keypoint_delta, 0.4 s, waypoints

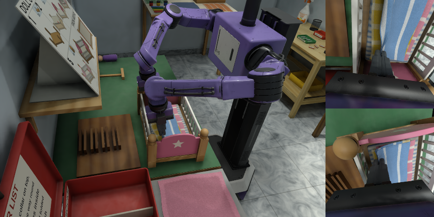R -13 671 875, 14 99 3, 97 -14 20, 3. L 33 680 692, 14 99 3, 97 -15 20, 3. Base. Camera 793, 3 63 77, 100 -5 0

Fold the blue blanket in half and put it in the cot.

R500505501496501498505500500 L500502501494501498503500500 B500500500
